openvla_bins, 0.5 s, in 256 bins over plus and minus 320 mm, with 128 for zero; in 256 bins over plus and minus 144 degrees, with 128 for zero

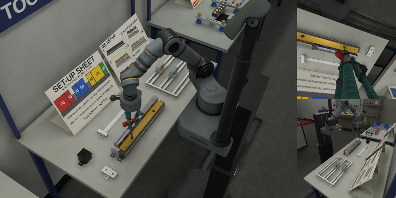R -84 121 1599, -1 69 73, 47 64 -61, 27. Base. Camera 2295, 0 -68 -73

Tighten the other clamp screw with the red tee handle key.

129 126 128 128 97 95 34 128 128 128
